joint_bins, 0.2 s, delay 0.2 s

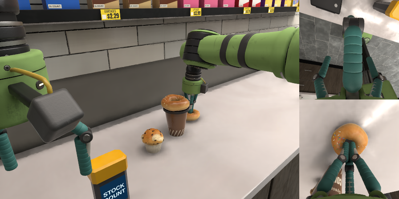R joints 89 46 110 51 -98 -71 140, 278 -739 40, 6 -8 -99, -83 -55 -1, 2. L joints 107 1 -90 72 -74 96 -109, 473 -61 242, 0 0 -100, 0 -100 0, 102. Torso joints 758. Camera 311 92 406, 16 -92 -35, -99 -15 -6

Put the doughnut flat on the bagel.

133 128 122 129 127 123 128 105 128 128 128 128 128 128 128 255 128
